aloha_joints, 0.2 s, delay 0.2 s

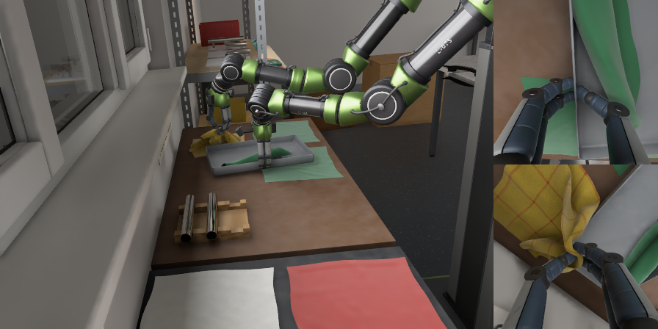R joints 10 32 72 -18 -66 -152, 711 -361 892, 3 0 -100, -81 58 -3, 0, tips 0 -7 146, 12 4 147, -12 6 148. L joints -33 33 59 35 -71 117, 574 -170 829, 2 -1 -100, 0 -100 1, 0, tips 0 7 144, 12 -9 146, -12 -6 146. Torso joints 626. Base. Camera 669 1107 1370, -3 -92 -39, -100 6 -7
[-0.576, 0.581, 1.037, 0.609, -1.234, 2.046, 0.00, 0.000, 0.007, 0.144, 0.012, -0.009, 0.146, -0.012, -0.006, 0.146, 0.171, 0.553, 1.265, -0.308, -1.150, -2.658, 0.00, 0.000, -0.007, 0.146, 0.012, 0.004, 0.147, -0.012, 0.006, 0.148, 0.626, 0.000, 0.000, 0.000]

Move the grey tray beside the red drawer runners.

[-0.575, 0.580, 1.041, 0.611, -1.236, 2.045, 0.00, 0.000, -0.012, 0.133, 0.012, 0.009, 0.137, -0.012, 0.008, 0.139, 0.186, 0.558, 1.257, -0.309, -1.122, -2.656, 0.00, 0.000, 0.024, 0.125, 0.012, -0.020, 0.133, -0.012, -0.020, 0.133, 0.626, 0.000, 0.000, 0.000]
